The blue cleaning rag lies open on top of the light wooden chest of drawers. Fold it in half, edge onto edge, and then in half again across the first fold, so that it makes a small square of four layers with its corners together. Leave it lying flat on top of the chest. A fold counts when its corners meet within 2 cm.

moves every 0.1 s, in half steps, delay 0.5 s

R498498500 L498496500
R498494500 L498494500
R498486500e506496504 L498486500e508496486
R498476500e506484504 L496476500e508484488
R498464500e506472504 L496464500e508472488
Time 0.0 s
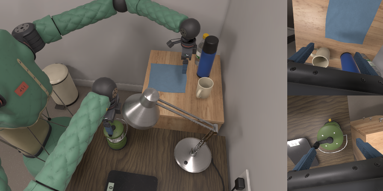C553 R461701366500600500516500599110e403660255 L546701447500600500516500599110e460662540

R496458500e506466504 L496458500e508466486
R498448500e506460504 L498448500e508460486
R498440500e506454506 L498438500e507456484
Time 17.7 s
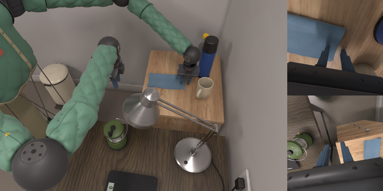C553 R461694412500600500516500599030e435617291 L550743450494600500599506488030e462648530

L488502500500500500492
L488502500502500500493e505506482
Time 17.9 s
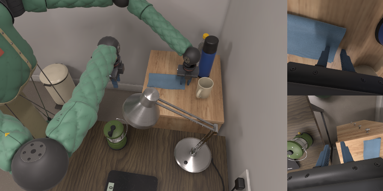C553 R461693412500600500516500599030e435617291 L550744450494600500599506488030e462648530

L490504500502500500495e505504482
L488504500
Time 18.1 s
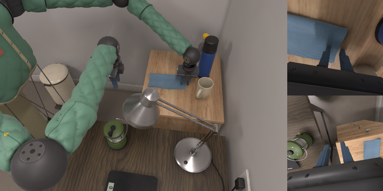C553 R461694412500600500516500599030e435617291 L550744450494600500599506488016e462648530

R498498498 L488502500500500502500
hold
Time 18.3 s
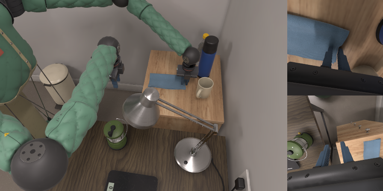C553 R461694412500600500516500599030e435617291 L549744450494600500599506488007e462648531

L494498500500500500500
L488478500500500492500
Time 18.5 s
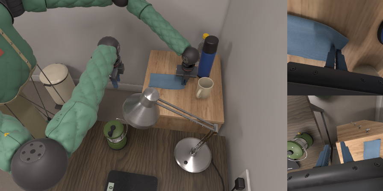C553 R461694412500600500516500599030e435616291 L549744450495600501599506488006e462647531

L482456503497500484500
L472436505497500480500
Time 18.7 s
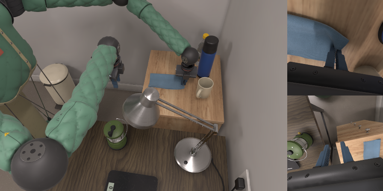C553 R461694412500600500516500599030e435617291 L548744450494600501599506488003e462647532

L460428505497500482500
L450430504497500482500e480466549
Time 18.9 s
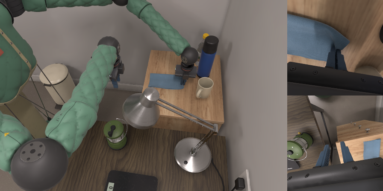C553 R462694412500600500516500599030e435617291 L547743450494600500599506488003e462647532

L448444504497500484500e481474541
L464464501500500490500
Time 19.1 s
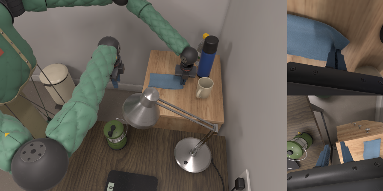C553 R462694412500600500516500599030e435617291 L546741451498600500599502488003e460645537

hold
hold
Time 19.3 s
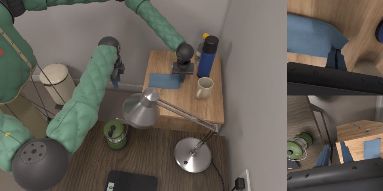C553 R462694412500600500516500599030e435616291 L543735451505600499599495488003e457641544

hold
hold
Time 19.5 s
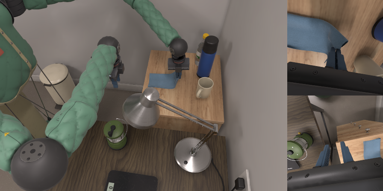C553 R461693412500600500516500599030e435616291 L538728452512599498599488488003e454637550

L496494500
hold
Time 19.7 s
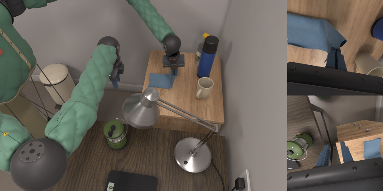C553 R461693412500600500516500599030e435617291 L535725452515599498598485488003e454637551

L496494500
hold
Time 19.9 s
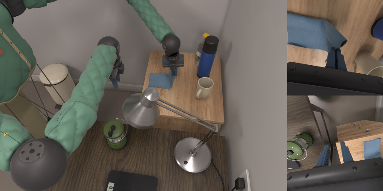C553 R462694412500600500516500599030e435617291 L535726452514599498598486488003e454637551

L498496500
hold
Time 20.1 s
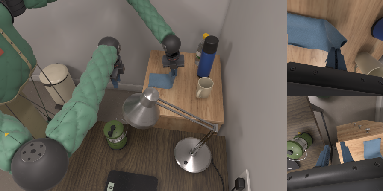C553 R462694412500600500516500599030e435616291 L535726452514599498598486488003e454636551

hold
L470484503500500494500
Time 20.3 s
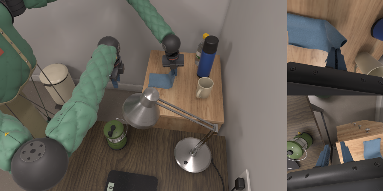C553 R461694412500600500516500599030e435616291 L535725452514599498598486488003e453636551

L442474506498500486500
L426476510497500484500
L424488510497500484500
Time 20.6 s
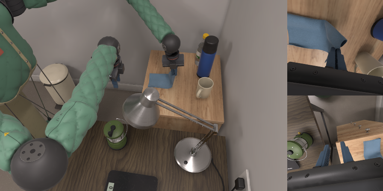C553 R462694412500600500516500599030e435617291 L535725452514599498598486488003e453636552

R498498498 L428506508500500486500e477510529
L434520506500500486500e479514525
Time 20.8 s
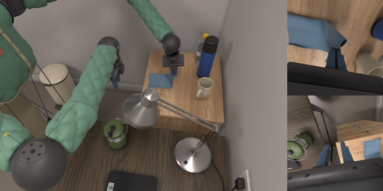C553 R462694412500600500516500599030e435617291 L533724453515599498598484488003e452636553

L438534504498500486500e481524519
L444544506498500486500e481526519
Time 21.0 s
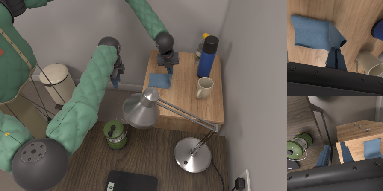C553 R461694412500600500516500599030e435616291 L526722454522598497597478489003e448635560

L452552506500500488500
L464550503500500488500
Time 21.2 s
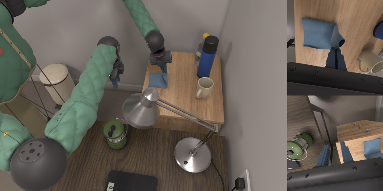C553 R461693412500600500516500599030e435617291 L518722455527596497596473489003e445636564

L474550501500500490500
L484540501498500492510
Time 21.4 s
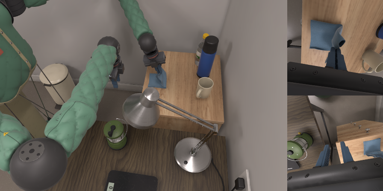C553 R461694412500600500516500599030e435617291 L512726456532595496594468489003e442637567

L494518500500500494509
L496504500500500498521
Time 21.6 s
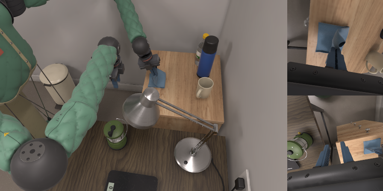C553 R462694412500600500516500599030e435617291 L507731456536593496592463489003e440640569

L498492498
L498490498
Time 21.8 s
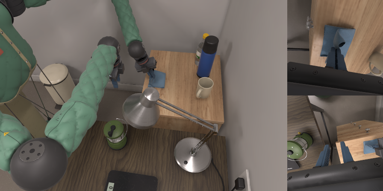C553 R461694412500600500516500599030e435617291 L504738457540591495591459489003e439643570

L498488498
L496486500500500502500
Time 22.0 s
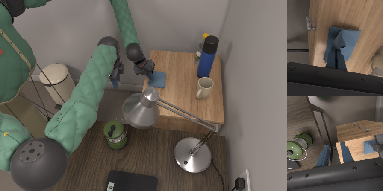C553 R462694412500600500516500599030e435617291 L503740457542591495590458489013e438645570

L490474508502500512500
L485462519503500522476
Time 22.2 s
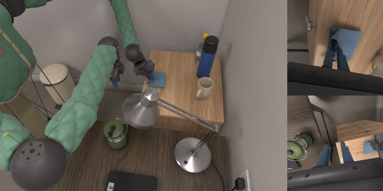C553 R461694412500600500516500599030e435617291 L503740457542591495590458490015e438645570

L489464530503500528500
L495476542505500532500
